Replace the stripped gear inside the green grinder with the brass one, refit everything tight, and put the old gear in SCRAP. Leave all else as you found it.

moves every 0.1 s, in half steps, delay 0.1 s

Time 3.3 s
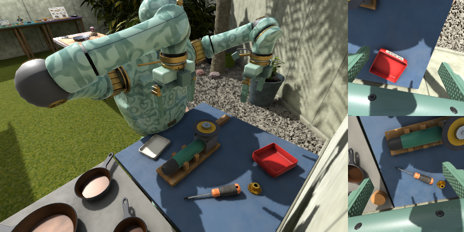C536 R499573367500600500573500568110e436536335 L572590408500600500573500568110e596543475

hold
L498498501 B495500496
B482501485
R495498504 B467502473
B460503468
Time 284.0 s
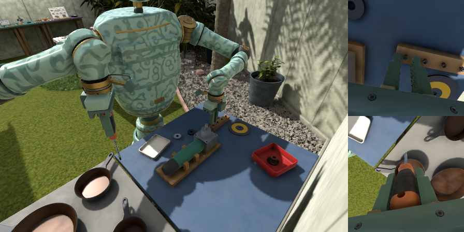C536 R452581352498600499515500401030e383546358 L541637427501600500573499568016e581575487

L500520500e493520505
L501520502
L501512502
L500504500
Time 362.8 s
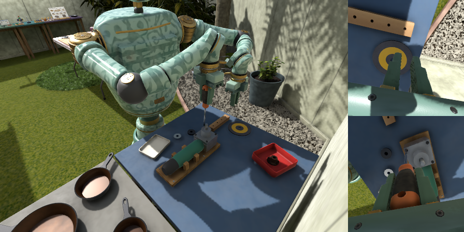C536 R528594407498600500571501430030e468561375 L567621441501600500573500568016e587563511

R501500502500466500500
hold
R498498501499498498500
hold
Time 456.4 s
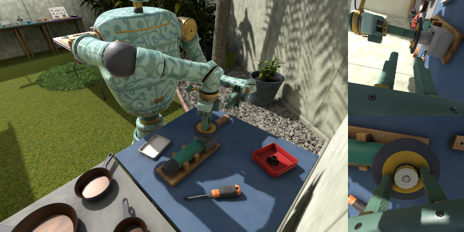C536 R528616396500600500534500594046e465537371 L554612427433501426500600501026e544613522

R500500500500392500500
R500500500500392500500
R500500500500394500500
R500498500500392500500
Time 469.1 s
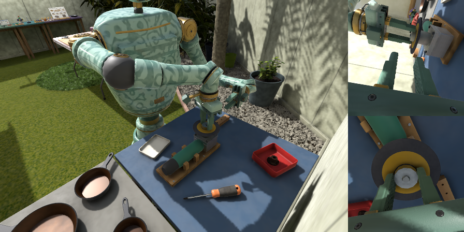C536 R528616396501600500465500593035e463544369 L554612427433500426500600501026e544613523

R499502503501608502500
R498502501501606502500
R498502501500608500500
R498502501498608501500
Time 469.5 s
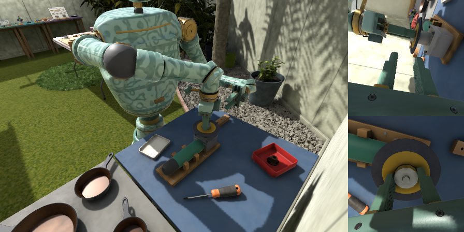C536 R528616396500600500544500590035e465537371 L554612427433500426500600501026e544613523

R498502501498608501500
R498502501498608501500
R498502501499608503500
R496502501499604503500
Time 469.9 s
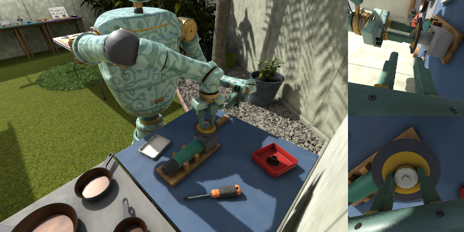C536 R528616397500600500596500528035e467530374 L554612427433500426500600501026e544613523

R496502500499584503500
R496502500499560503500
R496502500499532503500
hold
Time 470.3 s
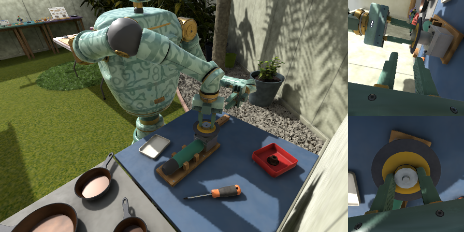C536 R528616397500600500594500466035e469525377 L554612427433500426500600501026e544613523

hold
R496502500501502502510
hold
hold
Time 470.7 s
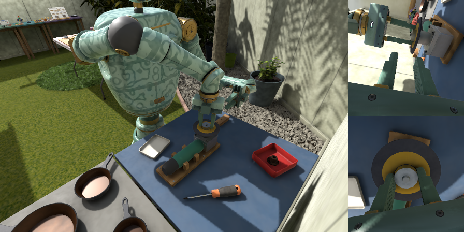C536 R528616397500600500592500462041e469525378 L554612427433500426500600501026e544613523

hold
R501498502500498500500
R501498502500484500500
R500500500500466500500
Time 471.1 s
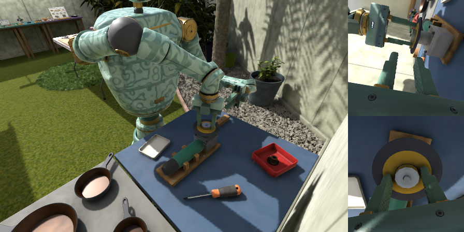C536 R528617397500600500592500462045e469525378 L554612427433500426500600501026e544613522

R500500500500442500500
R500500500500418500500
R500498500502406499500
R498498501502402499500e493526486
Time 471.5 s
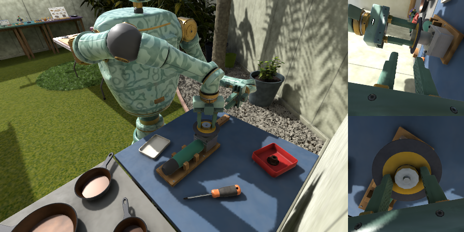C536 R528617397500600500600501504045e468529375 L554612427433500426500600501026e544613523

R498500501500402500500
R501500502500400500500
R501500502502402499500
R500498500502402499500
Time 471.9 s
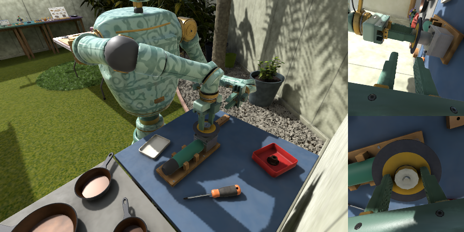C536 R528617397500600500570501571045e466535372 L554612427433500426500600501026e543613522

R500498500500404500500
R501500502500406500500
R500500500499426498500
R497500499500448500500
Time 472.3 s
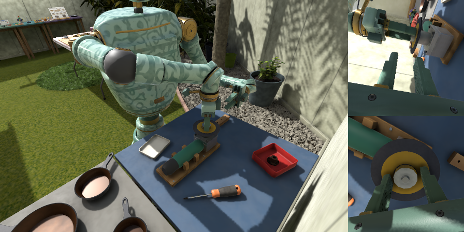C536 R528617397500600500503500600045e464542370 L554612427433500426500600501026e543613522

R498500501500472500500
R501498502500492500460
R501498502500500500460
R500500500500500500460
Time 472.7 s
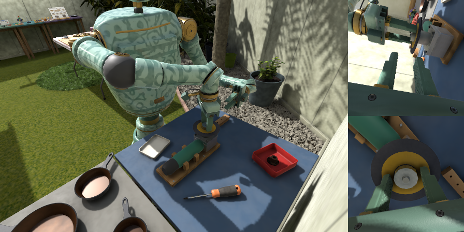C536 R528617396500600500479500598035e463544369 L554612427433500426500600501026e543613522

R499500503500500500490
R498500501500502500490
R498500501500502500490
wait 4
R499500503500516500500
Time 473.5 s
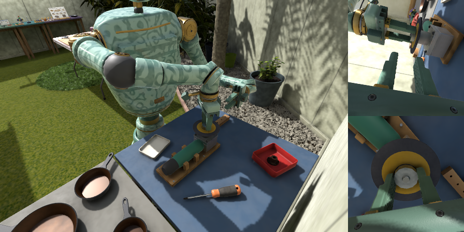C536 R528617396500600500479500598035e463544369 L554612427433500426500600501026e543613522

R499500503500536500500
R499500503500564500500
R498500501500588500500
R498500501500600500500
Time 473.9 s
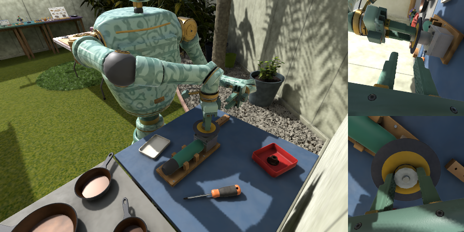C536 R528617396500600500504500600035e464542370 L554612427433500426500600501026e544613522

R498500501500604500500
R498500501498602501490
R500498500498604501490e513458519
R499498498498604501490
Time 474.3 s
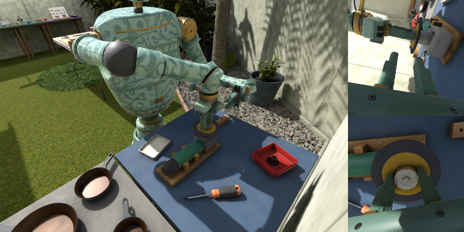C536 R528617397500600500571500571036e465536371 L554612427433500426500600501026e543613522

R499498498498600501490
R497498499498582501500
R497498499498556501500
R497498499499530503500
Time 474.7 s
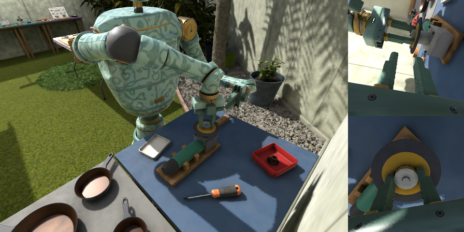C536 R528617397500600500600500509035e467529375 L554612427433500426500600501026e543613522

hold
R497498499500508500500
hold
hold
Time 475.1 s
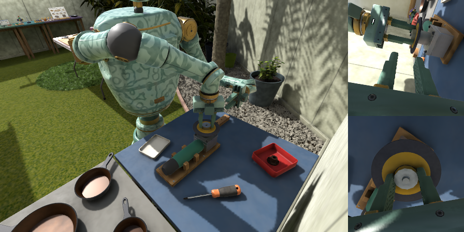C536 R528617397500600500600500497035e468528376 L554612427433500426500600501026e543613522

R496498500500504500513
hold
R498498501
hold
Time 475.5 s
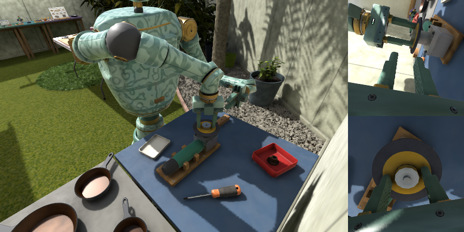C536 R528617396500600500600500495048e467528376 L554612427433500426500600501026e543613522

R500498500
R500490500
R498478501
R496462500
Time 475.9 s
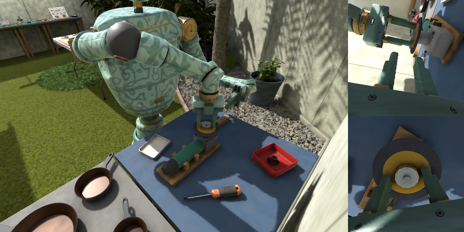C536 R528616396500600500600500495048e467527376 L554612427433500426500600501026e543613522

R491448499
R471444498
R451448495
R431454493
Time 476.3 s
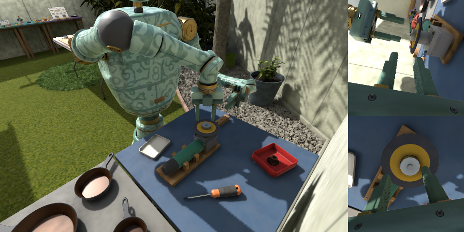C536 R525606396500600500600500495048e463520374 L554612427433500426500600501026e543613522

R418458492
R414458492
R416460491
R431468493
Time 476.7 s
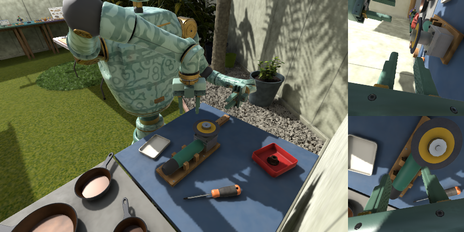C536 R508596394501600500600499495048e448509369 L554612427433500426500600501026e543613522

R454478496
R476490498
hold
hold
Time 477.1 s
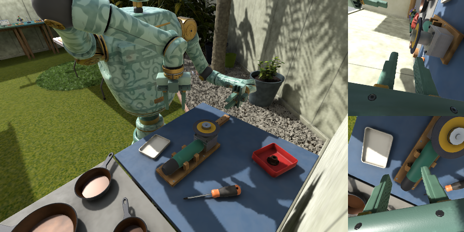C536 R498591393501600500600499495048e438505367 L554612427433500426500600501026e543613522

hold
hold
hold
hold
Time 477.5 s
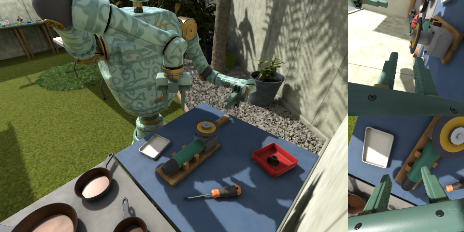C536 R497591393500600500600500495048e438505367 L554612427433500426500600501026e543613522

hold
hold
hold
hold
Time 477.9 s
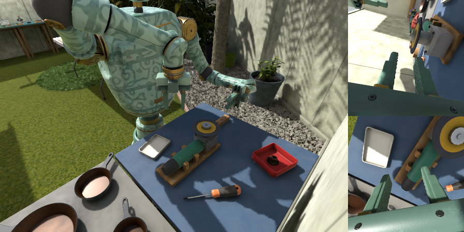C536 R498591393500600500600500495048e438505367 L554612427433500426500600501026e543613522

done
